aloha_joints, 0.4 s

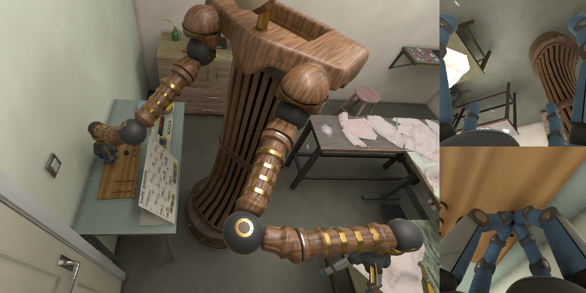R joints -12 68 124 86 -67 -57 -34, 545 -525 58, 0 -1 -100, 59 -81 0, 6, tips 0 -13 179, 15 0 178, 1 13 179, -14 0 178. L joints 15 83 87 126 -86 -97 20, 219 691 473, 0 0 -100, 94 -34 0, 195, tips 0 110 179, 110 0 179, 0 -110 179, -110 0 179. Torso joints 629. Base. Camera 734 451 1339, -48 -38 -79, -71 70 10
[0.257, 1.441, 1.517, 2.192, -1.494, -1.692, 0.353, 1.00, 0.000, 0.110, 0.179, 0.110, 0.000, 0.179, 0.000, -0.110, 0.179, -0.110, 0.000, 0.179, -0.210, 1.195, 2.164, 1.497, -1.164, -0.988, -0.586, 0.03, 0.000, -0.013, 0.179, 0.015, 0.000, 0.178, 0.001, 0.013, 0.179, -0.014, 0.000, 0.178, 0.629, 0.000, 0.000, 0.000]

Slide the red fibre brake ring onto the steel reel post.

[0.256, 1.441, 1.518, 2.193, -1.493, -1.692, 0.352, 1.00, 0.000, 0.110, 0.179, 0.110, 0.000, 0.179, 0.000, -0.110, 0.179, -0.110, 0.000, 0.179, -0.212, 1.213, 2.137, 1.716, -1.082, -1.109, -0.918, 0.00, 0.000, -0.002, 0.173, 0.002, 0.000, 0.171, 0.000, -0.001, 0.170, -0.001, 0.000, 0.171, 0.630, 0.000, 0.000, 0.000]
